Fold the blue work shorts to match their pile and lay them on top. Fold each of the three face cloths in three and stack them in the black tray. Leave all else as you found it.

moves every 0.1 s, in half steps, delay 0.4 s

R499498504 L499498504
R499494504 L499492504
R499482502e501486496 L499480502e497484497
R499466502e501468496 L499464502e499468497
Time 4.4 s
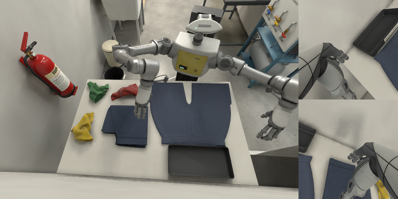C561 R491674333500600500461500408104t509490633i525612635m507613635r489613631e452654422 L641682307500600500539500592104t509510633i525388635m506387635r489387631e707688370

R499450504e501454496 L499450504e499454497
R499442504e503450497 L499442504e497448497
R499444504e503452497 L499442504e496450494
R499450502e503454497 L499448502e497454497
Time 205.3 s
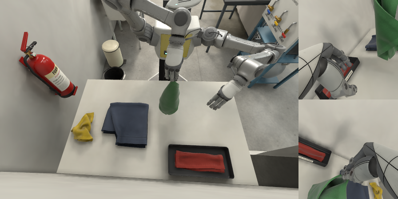C561 R526631350501600492467493406000t518546635i526552635m509555637r489551632e462579433 L582671340468594490561529573049t513482634i525417635m507417636r488416631e681658414

R498494493503524497500t504532485 L480478510501476517500
R499496491503524499500t504532485 L478480510503476518500
R499496491503524499500t504532485 L480482508503474516500
R501496492503524499500t504532485 L482480509501474515500
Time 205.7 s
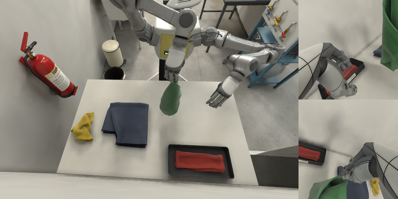C561 R527630348501600494452495413000t518546635i526552635m509555637r489551632e469578432 L578667341460590485544533583049t513482634i525417635m507417636r488416631e682659415

R499494491503524497500t504532485 L482478511501476515500
R499494491503522497500t504532485 L480478510501476515500
R498494493503522497500t504532485 L480480510501474515500
R498496493503524499500t504532485 L478480510501474515500
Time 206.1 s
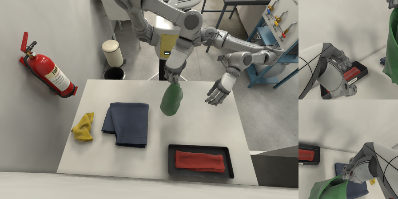C561 R527629346502600496438498422000t518546635i526552635m509555637r489551632e476578430 L575663342453586478524536590049t513482634i525417635m507417636r488416631e680662412

R499496491503524499500t504532485 L480480510501476515500e474502471
R501496492503524497500t504532485e539510483 L480480510501476515500e472500470
R501496492503522497500t504532485e537510482 L480480510501476515500
R498494493503522497500t504532485e533510481 L480478510501476515500
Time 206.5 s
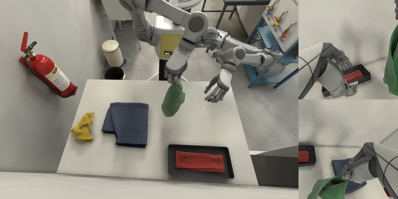C561 R527628343504600498426502433000t518546635i526552635m509555637r489551632e482579427 L571659344448580470503537593049t513482634i525417635m507417636r488416631e676664406

R498496493503522499500t504532485 L478480510501476515500
R499494491503524499500t504532485 L478480510501476515500
R499494491503522499500t504532485 L480480510502476513500
R499494491503522497500t504532485 L480480510502476513500
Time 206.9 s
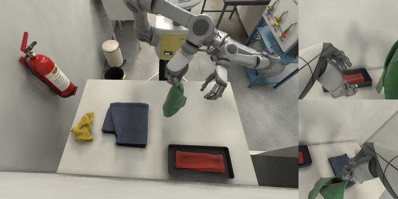C561 R528628341506600500416505446000t518546635i526552635m509555637r489551632e488581424 L567655345445575462483535592049t513482634i525417635m507417636r488416631e670663400

R498496493503522497500t504532485 L478480510502478513500
R498496493503522497500t504532485 L478480510502480513500
R498496493503520499500t504532485 L480480508503480511500
R498496493503516499500t504531486 L482482509501482509500
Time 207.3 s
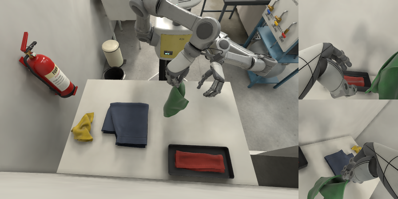C561 R528627339507600501408507461000t518546635i526552635m509555637r489551632e494584421 L564651346445569453464531588049t513482634i525417635m507417636r488416631e661661392

R499496497503512499500t504531486 L485486508501486509500
R498498499501508498500t500500499i499500500m499505501r500504500 L489490507500492506500
Rt500499499i499502500 L494494504499496502500
R497498501500502500500m499504501
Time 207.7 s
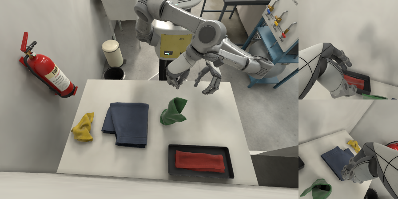C561 R528626337509600502404509475000t518547635i526553635m508550634r489551632e500588417 L560647347446565446448525582049t513482634i525417635m507417636r488416631e651659386

R499498504t501506498i499497498m500501500
Rt502515495i498492497m500497499
Rt501509497i499495498m500499499
Rt500503499i499497499m499500500
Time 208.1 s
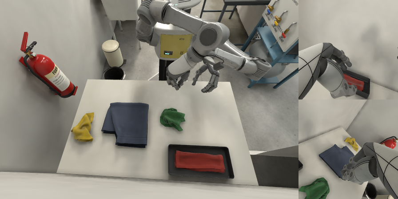C561 R528626336510599502403510480000t518545635i525555636m507553635r489555632e501589416 L558645348447563443443523579049t513482634i525417635m507417636r488416631e648658384

Rt500501499i499498499m500501500 L495498503
Rt500502499m500499500
Rt501504499i499497499 L495498503
hold
hold
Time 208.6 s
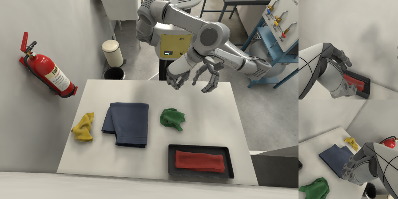C561 R528626336510599502403510480000t518546634i525556636m506554635r489555632e501589416 L558645348447563443443523579049t513482634i525417635m507417636r488416631e648658384

Rt501503499i500498499
hold
hold
hold
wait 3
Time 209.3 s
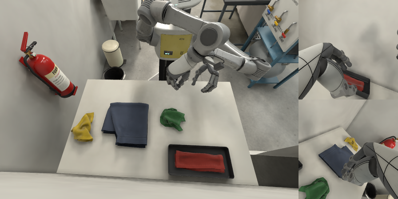C561 R528626336510599502403510480000t518546634i526556635m506554635r489555632e501589416 L558645348447563443443523579049t513482634i525417635m507417636r488416631e648658384

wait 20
R495498503500498500500 L497500501499506496500
R492498504500496500500t500498499i500502500m500504500r500505500 L498500499499512491500e524500512
R491500503500494500500t498488500i500512501m500510501r500509500 L499502496496518486500
R490500505497492501500t497481500i501517501m500523503r500519500 L497504495493524481500
R487500506497490501500t497483500i499516500m500518500 L498506493494530479500
R487500508499490502500m500510499r500511500 L498506493495532477500
R487498506499490502500 L499506491493532477500
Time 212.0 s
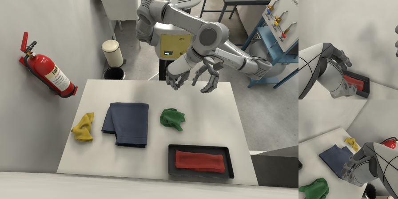C561 R527626336510599503403510478000t517542634i526560636m506558635r489560631e500588416 L558646347447566447451527583049t513482634i525417635m507417636r488416631e651657386

R487500506499490502500 L497508491493532477500
R487502508499488502500e485492508 L497508491492532479500
R485502508499488502500e482492509 L497508491494530479500
R484502510497488501500e480492508 L499510491494530479500
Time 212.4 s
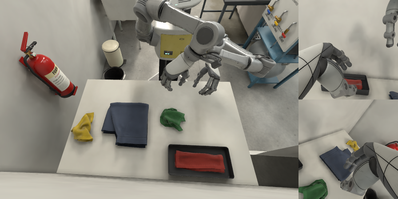C561 R525627337508600502405508471033t515526634i525576636m506576635r489576632e496586418 L558648345447572455475537589049t513482634i525417635m507417636r488416631e658658391

R484502510498488499500e477494507 L499510491494530479500
R484502510500486500500 L496512492494530479500
R484502510499486502500 L497512491496528480500
R484504510499486502500 L497514491495526482500e509488511
